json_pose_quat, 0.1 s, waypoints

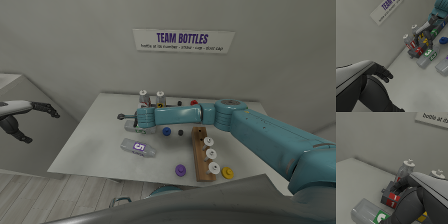R 501 86 131, 13 41 -90, 97 -26 2, 81, tips 15 -2 125, 21 95 126, 4 95 126. L 397 373 293, 0 0 -100, -90 43 0, 85, tips 15 3 124, 21 -97 125, 4 -97 125. Base. Camera 127 -13 621, 61 -11 -78, -18 -98 0
{"right": {"position": [0.501, 0.086, 0.131], "rotation": [0.126, -0.772, -0.595, -0.185], "gripper": 0.081, "thumb": [0.015, -0.002, 0.125], "index": [0.021, 0.095, 0.126], "middle": [0.004, 0.095, 0.126]}, "left": {"position": [0.397, 0.373, 0.293], "rotation": [0.000, 0.534, -0.846, 0.002], "gripper": 0.085, "thumb": [0.015, 0.003, 0.124], "index": [0.021, -0.097, 0.125], "middle": [0.004, -0.097, 0.125]}, "base": [0.000, 0.000, 0.000]}

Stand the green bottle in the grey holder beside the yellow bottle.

{"right": {"position": [0.498, 0.086, 0.087], "rotation": [0.140, -0.793, -0.559, -0.200], "index": [0.021, 0.094, 0.125]}, "left": {"position": [0.398, 0.373, 0.293], "thumb": [0.015, 0.003, 0.125]}}
